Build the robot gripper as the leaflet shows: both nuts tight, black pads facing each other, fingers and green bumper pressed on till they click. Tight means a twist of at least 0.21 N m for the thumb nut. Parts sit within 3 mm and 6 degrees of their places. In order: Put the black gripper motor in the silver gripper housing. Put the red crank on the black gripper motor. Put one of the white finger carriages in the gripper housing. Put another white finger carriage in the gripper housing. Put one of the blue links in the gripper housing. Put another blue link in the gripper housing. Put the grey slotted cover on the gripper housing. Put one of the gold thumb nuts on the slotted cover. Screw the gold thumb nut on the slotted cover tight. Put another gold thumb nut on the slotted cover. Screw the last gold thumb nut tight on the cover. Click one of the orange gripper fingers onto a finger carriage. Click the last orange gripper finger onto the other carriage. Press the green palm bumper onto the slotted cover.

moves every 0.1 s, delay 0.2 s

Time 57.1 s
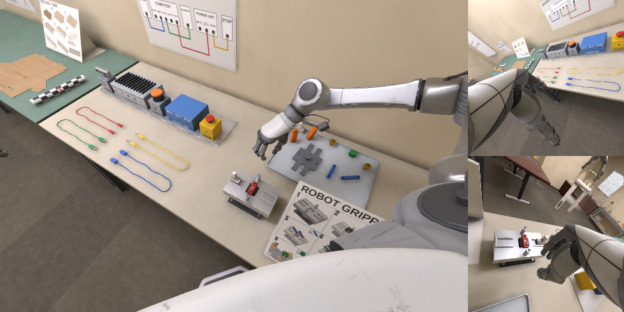C554 R534640356499600500402499480028t515529634i526573635m507573635r489544571e626556320 L372590301500600500531500405104t509510633i525388635m506387635r489387631e348572199

R537504526501544500500
R530504526501538500500
R524504524501533500500
R517505521500528500500e488476514
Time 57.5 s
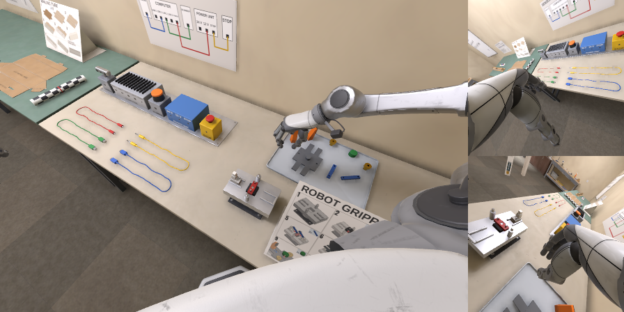C554 R550641367499600500410499543028t515529634i526573635m507573635r489544571e632547312 L372590301500600500531500405104t509510633i525388635m506387635r489387631e348572200

R508504514500519500500e481469522
R505501509500512499500e475463525
R504501506500508499500e471464526
R507500507501508499500e470467525
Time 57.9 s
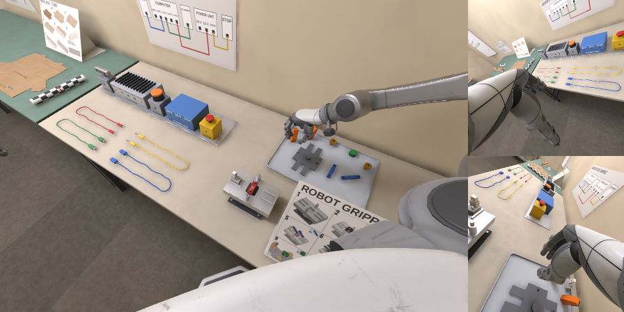C554 R556643374498600500430499571028t515529634i525573635m507573635r489544571e625535319 L372590301500600500531500405104t509510633i525388635m506387635r489387631e348572199

R508499508501508499500e474475520
R509500508501508498500e479483515
R506501507500508499500e487492510
R505501507500508499500e496500504
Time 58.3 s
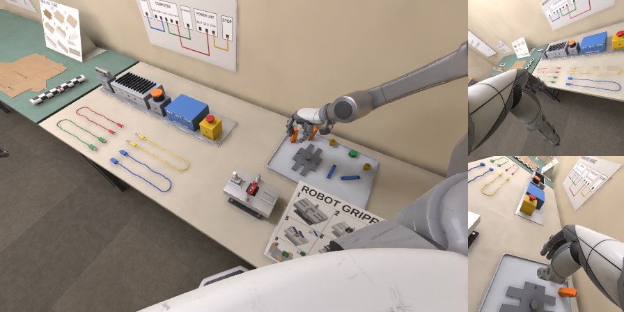C554 R558643378499600501439499579028t515529634i525573635m507573635r489544571e616525326 L372590301500600500531500405104t509510633i525388635m506387635r489387631e349572199

R506501506500508500500e502506500
R507502506500508500500e503505499
R507502510501511500500e498505503
R510505522501523500500e491506510
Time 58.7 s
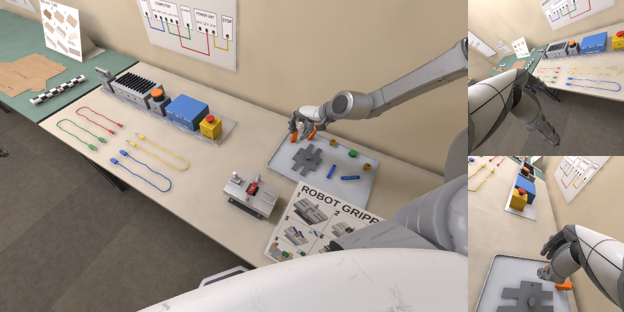C554 R561644381499600500448500586028t515529634i525573635m507573635r489544571e616526327 L372590301500600500531500405104t509510633i525388635m506387635r489387631e349572199

R515508536500535499500e482506518
R520511546500542499500e475511524
R522512551501544499500e474519525
R523515553501542498500e475528524
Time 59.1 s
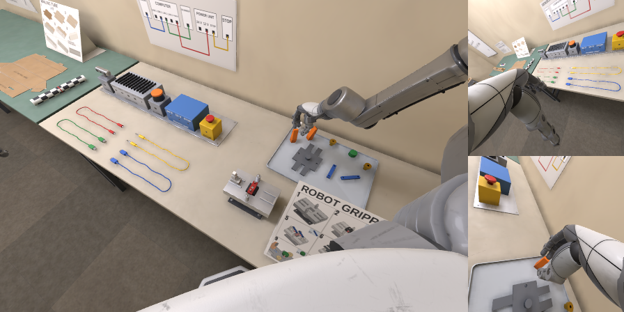C554 R565646393499600499484501599028t515529634i526573635m507573635r489544571e610528333 L372590301500600500531500405104t509510633i525388635m506387635r489387631e348572200

R522519552501537498500e475538523
R517524541501527499500e479542518
R511526529502517499500e486542512
R506522515502509499500e490533506
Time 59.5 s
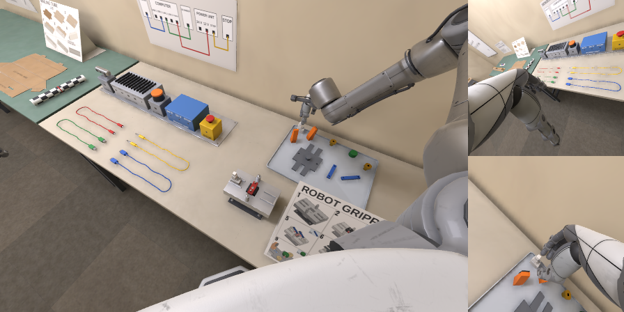C554 R575654415499600499539501592028t515529634i526573635m507573635r489544571e601541341 L372590301500600500531500405104t509510633i525388635m506387635r489387631e349572199

R502515505
R500508500
R500504499
hold
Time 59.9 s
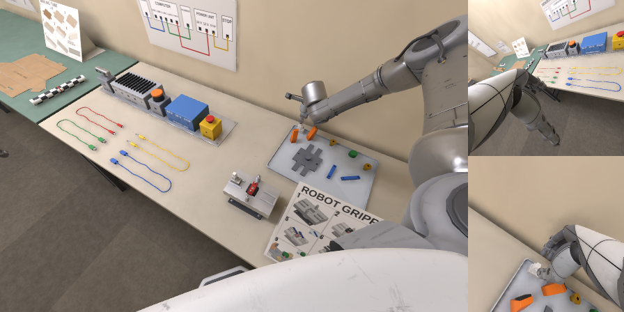C554 R577663420500600499550501587028t515529634i526573635m507573635r489544571e598551342 L372591301500600500531500405104t509510633i525388635m506387635r489387631e349572199

R500500500
hold
hold
hold
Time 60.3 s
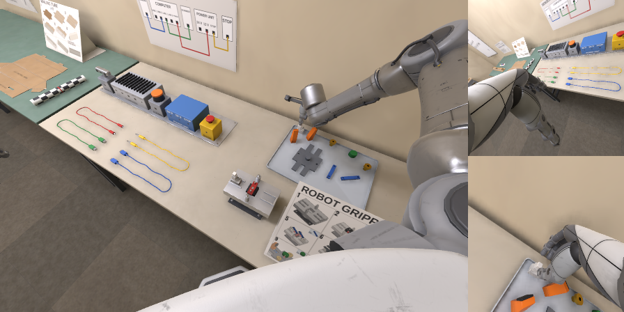C554 R577664421500600500549500587028t515529634i526573635m507573635r489544571e598552343 L372591301500600500531500405104t509510633i525388635m506387635r489387631e349572199

hold
hold
R500498499
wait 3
R500510498
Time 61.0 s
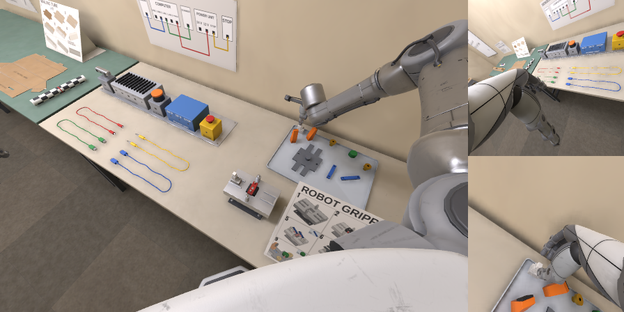C554 R577664421500600500549500587028t515529634i526573635m507573635r489544571e598551343 L372591301500600500531500405104t509510633i525388635m506387635r489387631e349572199

R501519498
R501521498
R501517499t500501500i500499500m500499500
R500511498t501504500i500496500m500495500
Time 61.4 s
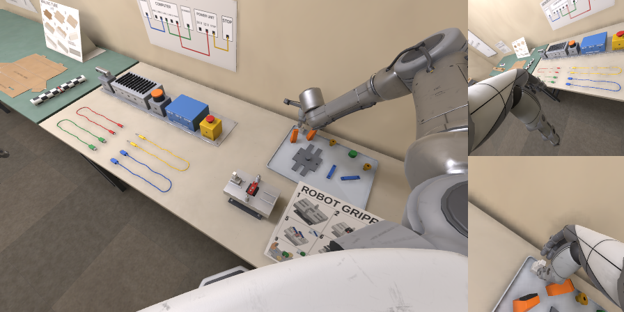C554 R577670420500600500549500587028t515529634i526573635m507573635r489544571e597557343 L372591301500600500531500405104t509510633i525388635m506387635r489387631e349572199

R500504499i500496500
Rt501504500i500495500m500495500
Rt501504500i500495500m500495500
Ri500495500m500495500
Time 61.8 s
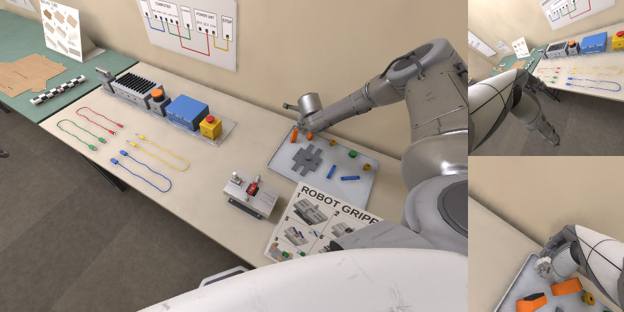C554 R577673420500600500549500587019t516533634i526568635m507568635r489544571e596559343 L372591301500600500531500405104t509510633i525388635m506387635r489387631e349572199

Rt501503500i500495500m500495500
Rt500501500i500499500m500499500
Rt501516495i499494498m500494497r500500499
Rt503531487i497487494m499487493r500500497
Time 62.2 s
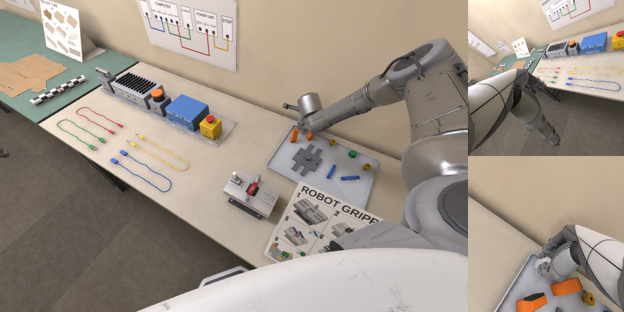C554 R577673420500600500549500587014t516534634i526564636m507564636r489544571e596559343 L372591301500600500531500405104t509510633i525388635m506387635r489387631e349572199

Rt505539480i496481491m499482489
Rt504534483i497482492m499483491r500500497
Rt502526489i498484494m498486494r500500497
R501497499t502526490i498485495r500500497
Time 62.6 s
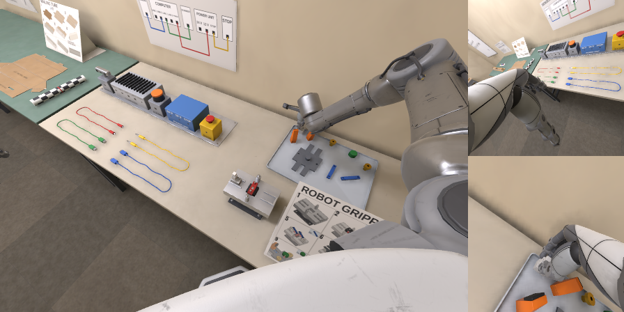C554 R577673420500600500549500587009t517538633i525564635m510563634r489544568e596559343 L372591301500600500531500405104t509510633i525388635m506387635r489387631e349572199

R501490499t502526490r500500497
R500481498t503526489m499485493r500501497e501483501
R499467496500498500500t502524490i498489496r500501497e510478497
R497457492500496500500t502525490m500484492r500501497e520474490
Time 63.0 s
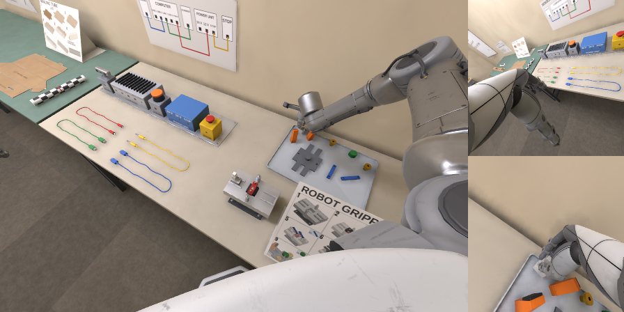C554 R577669420500600500549500587006t517540633i525560635m506564635r489544564e597556343 L372590301500600500531500405104t509510633i525388635m506387635r489387631e349572199

R494455483500491500500t502528488i498488495m499482491r500501498
R489461472499484500500t503530486i497487494m499481490r500501498
R483470461499474500500t502530486r500501499
R479479453499465500500t502527488i497490496r500501499
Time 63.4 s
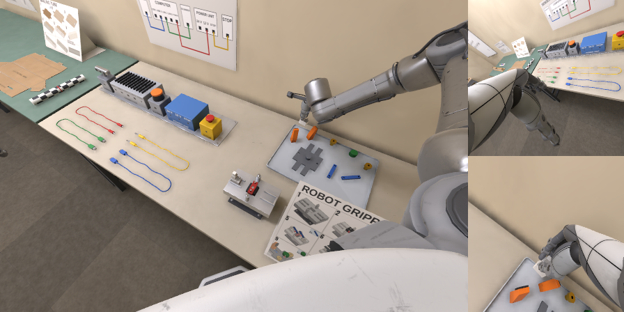C554 R574651414500600501537499593004t517541633i526558634m505564635r489545561e608543336 L372590301500600500531500405104t509510633i525388635m506387635r489387631e349572199

R478487450499459501500t502526488i497491496m499483491e530486472
R479492451499456501500t501525489i498492497m498483492e524489475
R480495454499456501500t501524490m498484492e520493478
R480496456499456501500t501523490i498493497m498483491e517497481
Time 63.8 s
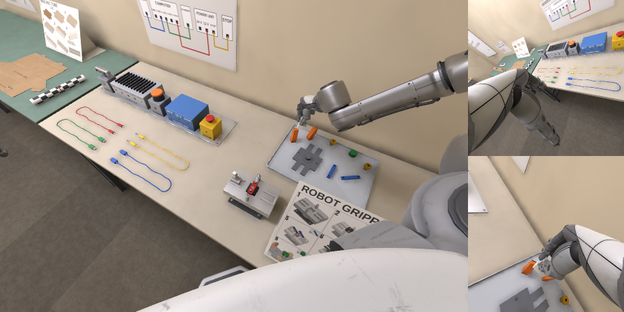C554 R565645395501600501483499599005t517541633i525558634m508565636r489546560e620537325 L372590301500600500531500405104t509510633i525388635m506387635r489387631e348572199

R481496458499455501500t501522491m499482491e512498486
R482497459499455501500t500521491i498494497
R483499460499456501500t500521491
R483499460499456501500t500522491
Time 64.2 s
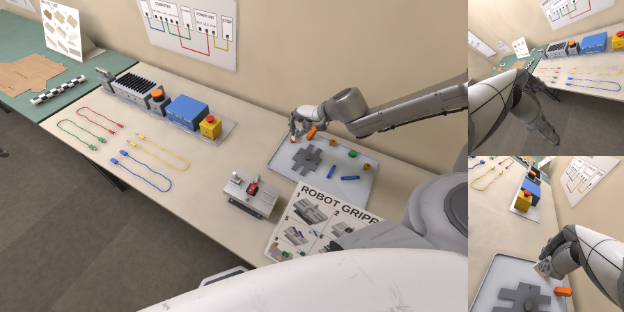C554 R557644377501600501427500569005t517540633i525559634m508565636r489546560e626536319 L372590301500600500531500405104t509510633i525388635m506387635r489387631e348572199

R483500460498455501500t500523490i498493497
R483501460498455500500t501525489i498492497m498481490
R482502459499455500500t501525489m498480490e487504516
R481503458499456500500t501526489m497480489e485506518
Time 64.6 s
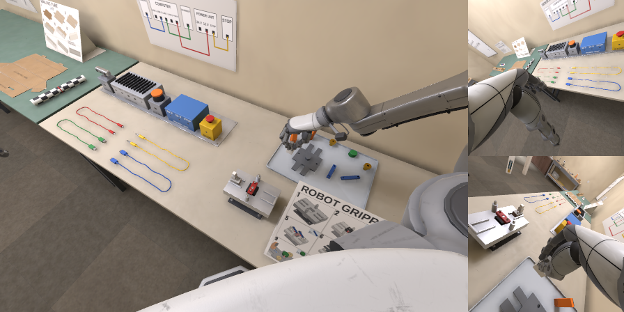C554 R549644361500600501401500512005t517540633i525558634m508565636r489546560e624536321 L372590301500600500531500405104t509510633i525388635m506387635r489387631e348572199

R480503455498456500500t501526489m496482491
R479504453498456500500t501525490i498494498m498480490
R477505451499457499500t500523490i499493497m503481490
R477507450499460499500t500523490m500481490
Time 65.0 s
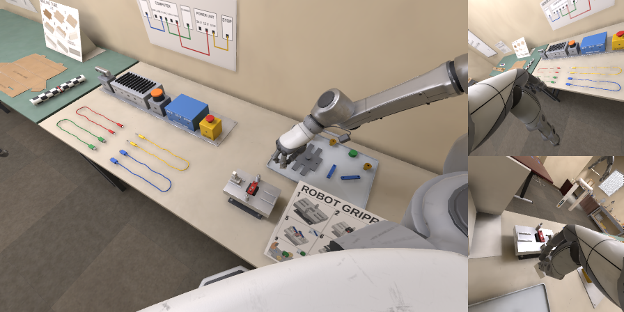C554 R541645343499600501413500451003t517542633i525558634m506565636r489546560e617537328 L372590301500600500531500405104t509510633i525388635m506387635r489387631e348572199

R480509455499468499500t499522490i499496498m498482490
R484510464499477500500t499520491i498497499m500480489
R491511476499487500500t499520491m499482490
R497511488499494500500t499520492m500480490
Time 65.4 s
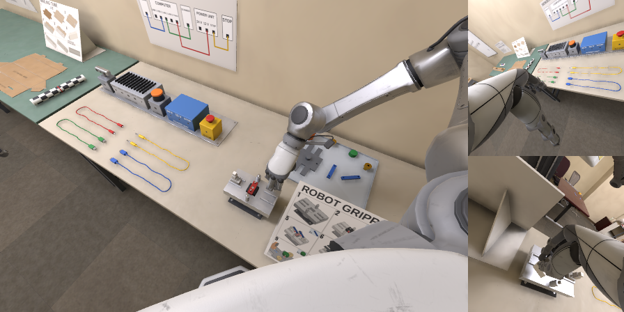C554 R533649325500600501445500417003t517542633i525557634m505565636r489546560e605540339 L372590301500600500531500405104t509510633i525388635m506387635r489387631e349572199

R500507496t498517493i499495498m502482490
R500503499t497514495i500497499m501483491
R500501499t497514494
Rt497515494
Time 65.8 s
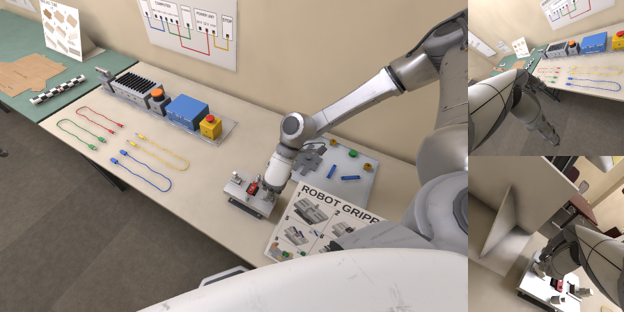C554 R532652322500600500449500414004t517541633i525558634m505564635r489546560e602543341 L372590301500600500531500405104t509510633i525388635m506387635r489387631e349572199

Rt497516494i499500500
Rt497518493
R501499500500499500500t497519493i499500500
R502500500499493501500t497519493i500499500m498483491
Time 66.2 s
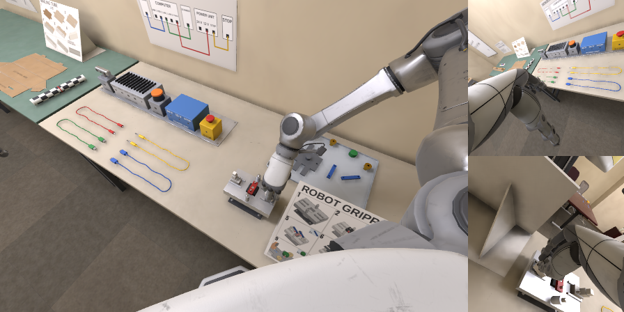C554 R532653322500600500449500414005t517540633i525557634m508564635r489546560e602543341 L372590301500600500531500405104t509510633i525388635m506387635r489387631e349572199

R502500500498487503500t497519493
R502501500498484503500t497519493e489503507
R502501500499484503500t497521492i499498499m497482490
R502501500499484503500t497519493i499499499m497483491
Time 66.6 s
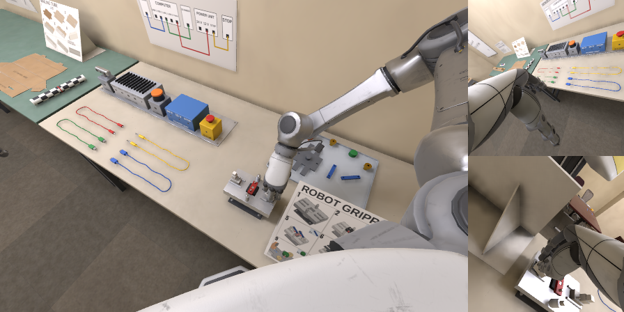C554 R532653322497600497463496407005t517540633i526557634m508564635r489546560e599544342 L372590301500600500531500405104t509510633i525388635m506387635r489387631e349572199

R503501500498485503500t497517493
R502502500499490501500t496517493m501483491
R501504499t496519493i499496499m501482491
R500505499t497521492m501481490
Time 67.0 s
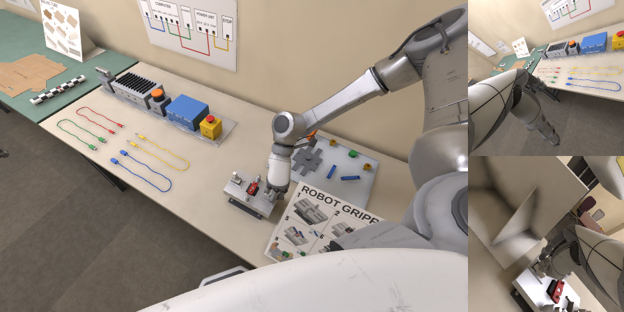C554 R533654322494600494483493402004t517541633i525559634m504564635r489546560e596546344 L372591301500600500531500405104t509510633i525388635m506387635r489387631e349572199

R501506499t497525489i499494498m502480489
R501499499t497528487i498492497m503478488
Rt497526488m505478488
Rt496525488
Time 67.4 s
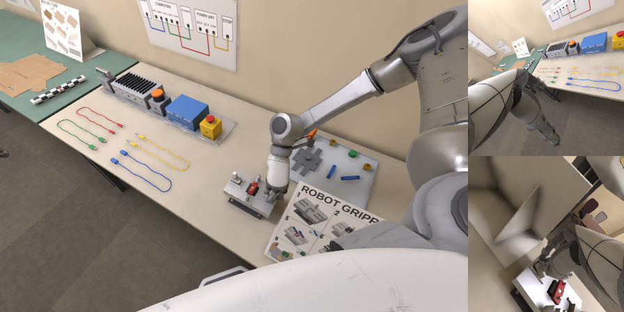C554 R533655322494600495483494402001t517543632i525557634m501563634r489546560e595546345 L372591301500600500531500405104t509510633i525388635m506387635r489387631e349572199

Rt496526487i499494497m500478487
Rt496527487i499495498m499478488
R501499499t496526487i499496498m499476486
R501498499t494519492i499499500m500481490r500501499
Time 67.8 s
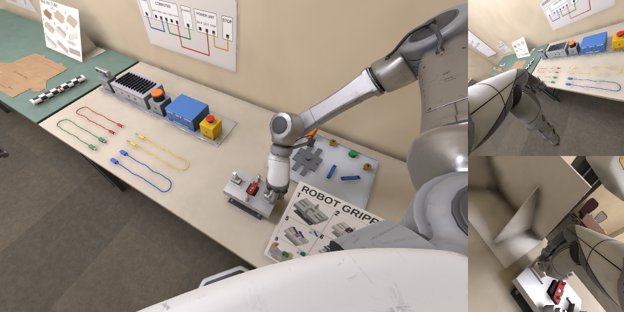C554 R533655322494600495483494402002t517542632i525556634m506565636r489546560e595546344 L372590301500600500531500405104t509510633i525388635m506387635r489387631e349572199

R501496499t492513495i500502500m500483491
R501496500t492512496m500484492
Rt493512495i500502500m499485492r500500501
Rt493513495m499483491
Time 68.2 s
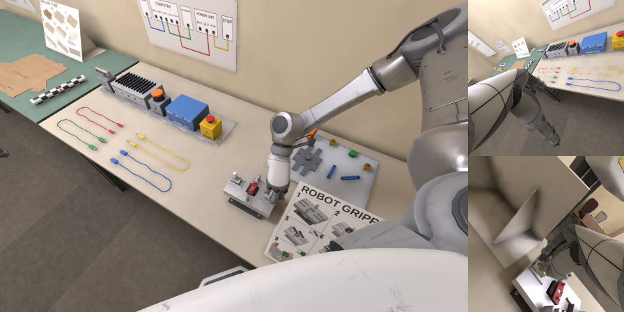C554 R533654322494600495483494402005t517541633i525558634m507565636r489547559e596546344 L372591301500600500531500405104t509510633i525388635m506387635r489387631e349572199

R500499499t493516494i500499500m499482491
Rt494521491i499496499m498480490
R501500499500501501500t494524490i499495499m498480489
R501501499499503503500t494524490m500480489
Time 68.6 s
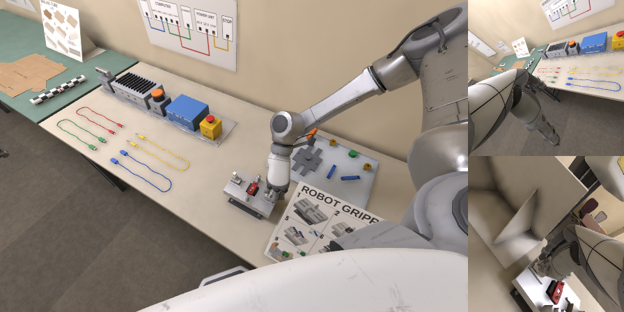C554 R533653322494600495483494402005t517540633i525558634m506564635r489547560e596545344 L372591301500600500531500405104t509510633i525388635m506387635r489387631e349572199

R501502499499503503500t494523490i499496498m504479487
R502504499t493523490m504478487
R501505499t493521491
R500506499t492520491i499498499m502478487
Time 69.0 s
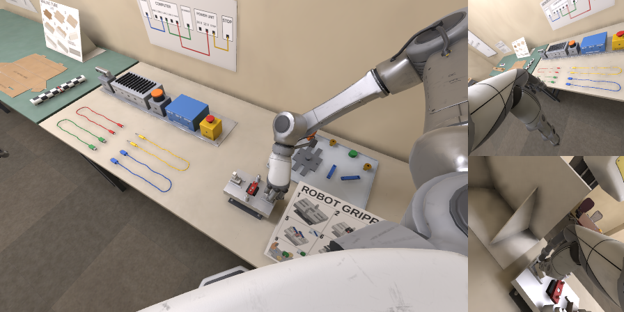C554 R533655322491599494480492402002t517542632i525557634m503563635r489547560e598547343 L372590301500600500531500405104t509510633i525388635m506387635r489387631e349572199

R501499499t493523489i499497499m501479488
R501499499t493525488i499496499
Rt493527488
Rt493527487i499498499m497480489
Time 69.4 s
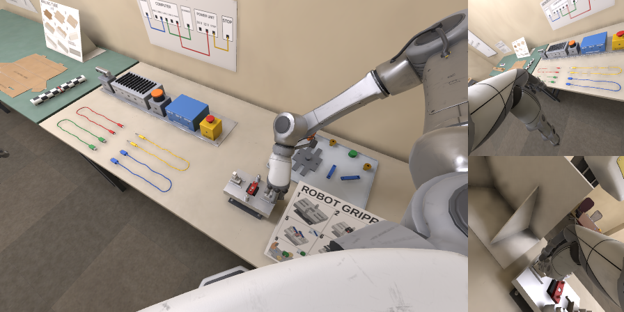C554 R533655322491599494480492402004t517540633i525556633m509564635r489547560e598547343 L372591301500600500531500405104t509510633i525388635m506387635r489387631e349572199

Rt493528487
Rt493527487
Rt493529487i499497499m495479489
R501497499t491521491i500501500m495482491
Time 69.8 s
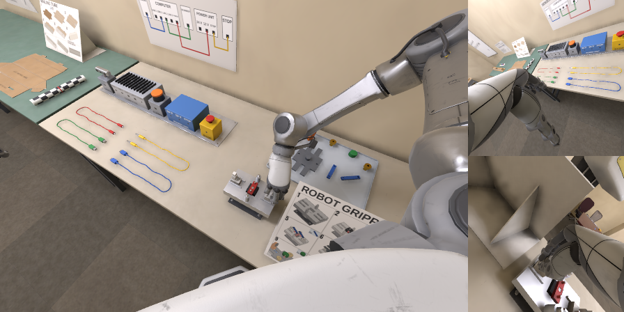C554 R533655322491599494480492402004t517541633i525556633m510565635r489547560e598547343 L372590301500600500531500405104t509510633i525388635m506387635r489387631e349572199

R501496499t492518493i500502501m496480490
R500496499t492518493
R500498499t491518493i500499500m498479489
Rt492520492m495481491
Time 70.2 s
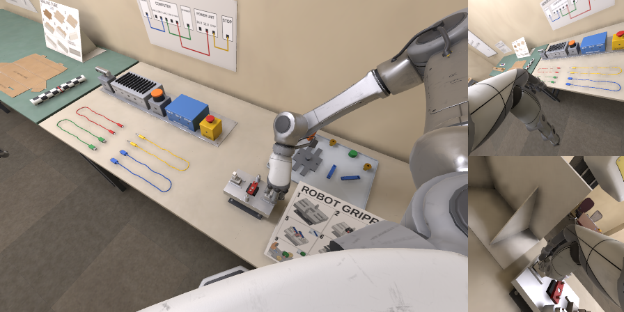C554 R533654322491599494480492402006t517540633i525558634m510565635r489547560e598547343 L372590301500600500531500405104t509510633i525388635m506387635r489387631e349572199

Rt492520492i500501500m494482491
Rt492520492i500502500
Rt492519492i500501500m499482490
R501500499t493521492i498491496m500481490
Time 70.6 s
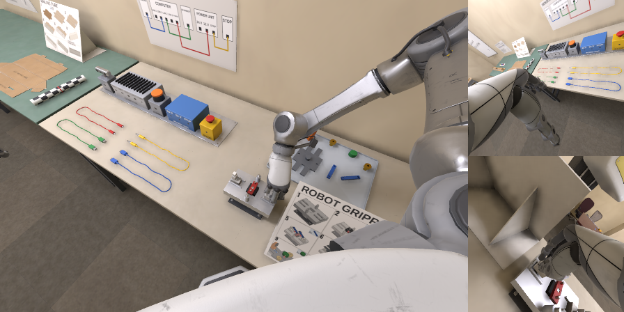C554 R532654322491599494480492402005t517540633i526558634m505564635r489547560e598547343 L372591301500600500531500405104t509510633i525388635m506387635r489387631e349572199

Rt493524490i497489495m499480489
Rt494526489i498491496
Rt494527489i498495498m499479488
Rt493524490i499496499m499480489
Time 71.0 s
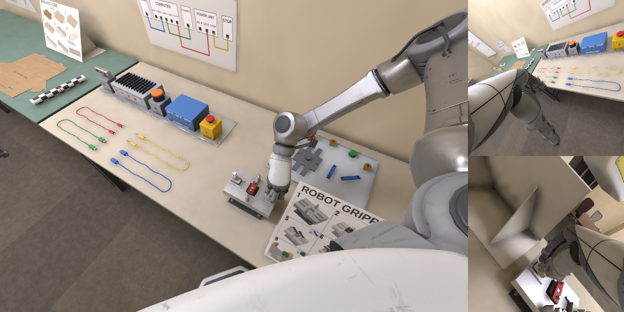C554 R533654322491599494480492402004t517539633i525555632m506563634r489547560e598547343 L372590301500600500531500405104t509510633i525388635m506387635r489387631e349572199

Rt493524490i499497499m498481489
R501500499502499500500t492523491m498481490
R501500498504497500500t492522491m498482490
R501502498504497499500t492521491i499498499
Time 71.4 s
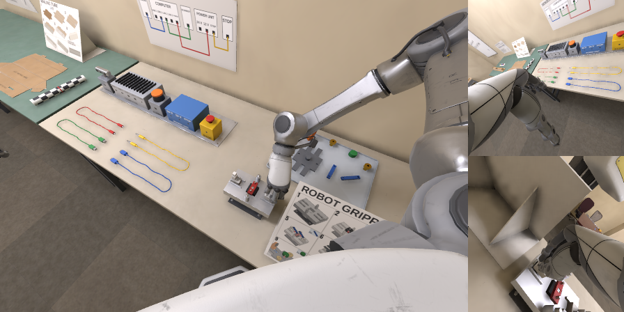C554 R533654322491599495481493402004t517539633i525555633m509564635r489547560e598547343 L372591301500600500531500405104t509510633i525388635m506387635r489387631e349572199

R501504498t492520492m501482490
R501505499t492520492m500482490
R501505499t492521492
R501499499t492524490i499495498m501480489
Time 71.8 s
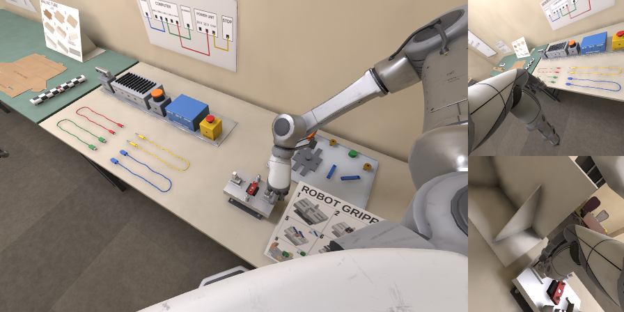C554 R533655322492600498483497401003t517540633i524555633m504562634r489547560e597546344 L372591301500600500531500405104t509510633i525388635m506387635r489387631e349572199

Rt492524490i500498499m495482490
Rt492524490
Rt492524490m496481489
Rt492523490m498480489
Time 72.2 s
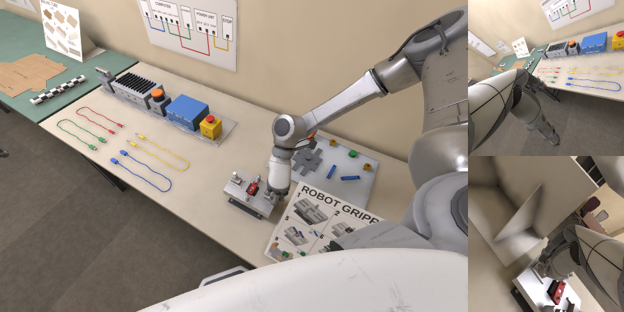C554 R533655322492600498483497401004t517539633i525554633m507564634r489547560e597546344 L372590301500600500531500405104t509510633i525388635m506387635r489387631e349572199

Rt492523491m501480489
Rt492526489i499497499m501479488
R501498499t494531485i498495498m496477487
R501497499t493530486
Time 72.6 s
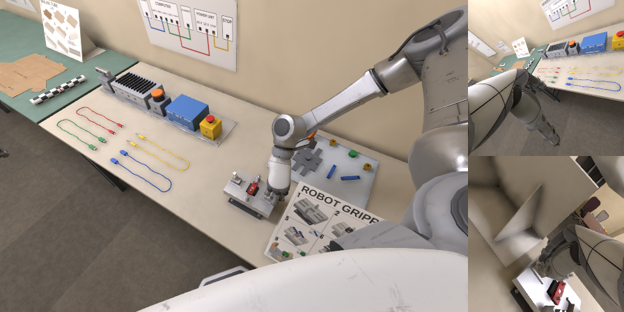C554 R533655322492600498483497401003t517540633i525554632m506563634r489547560e597546344 L372591301500600500531500405104t509510633i525388635m506387635r489387631e349572199

R501496500t493529487i499495498
Rt491524490i500497499m499479489
R500498499t491521492i500499500m499481490
Rt492520492
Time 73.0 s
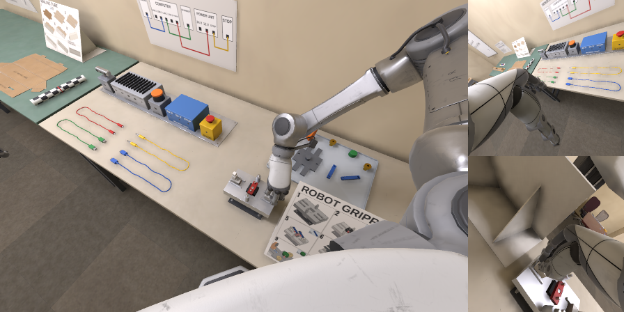C554 R533654322492600498483497401003t517540633i524554633m506563634r489547560e597545343 L372591301500600500531500405104t509510633i525388635m506387635r489387631e349572199

Rt492520492i500500499
R501499499t492520492i500503501m495485493
Rt493519493i501504502m495486494
R501499499501504501500t493520493i500502501m496484492
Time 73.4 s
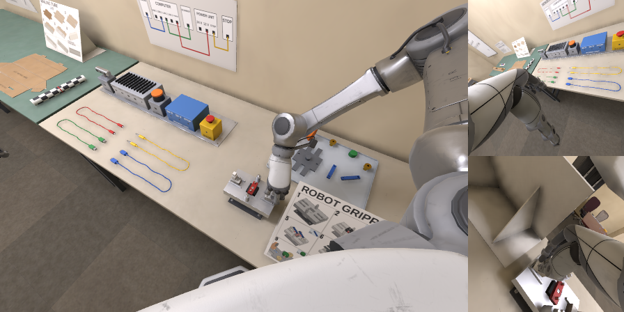C554 R533654322492600498483497401005t517538633i525554632m510563635r489547560e597545343 L372591301500600500531500405104t509510633i525388635m506387635r489387631e349572199

R501500499501509501500t493520492i500498499m498482491
R501500498501512502500t493520492
R500500497501512502500t493520492m499482490
R500501498501508501500t493523490i499497499m499480489
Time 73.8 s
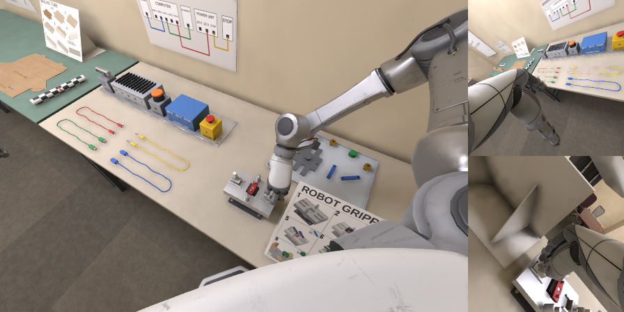C554 R533654322491600500473497404004t517539633i525556633m507564635r489547560e601546341 L372591301500600500531500405104t509510633i525388635m506387635r489387631e349572199

R501504499t494525490
R501506500t494525489i499497499
R500499499t494527488i499495498m502478488
Rt495531484i498492496m504476485
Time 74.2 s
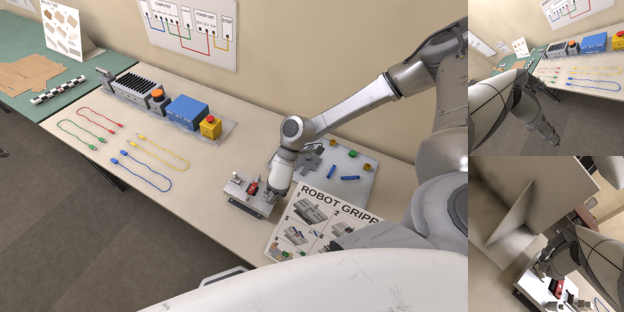C554 R533655322490600501466498406001t517541633i525555633m501562634r489547560e603546340 L372591301500600500531500405104t509510633i525388635m506387635r489387631e349572199

Rt495531485m502475485
Rt495532484i498494497
Rt494532484i499494497
Rt494532484
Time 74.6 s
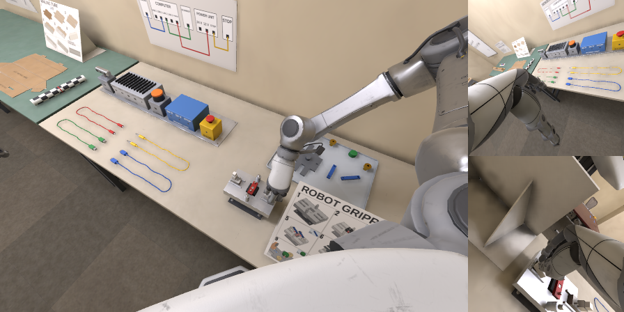C554 R532655321490600501466498406002t517541633i524554632m506564635r489547560e603546340 L372591301500600500531500405104t509510633i525388635m506387635r489387631e349572199

Rt494531484m499476486
R501499500t492527487i499497499m499478488
R501498500t492525488i499498499m499479488
R501497499t491523489i499499499
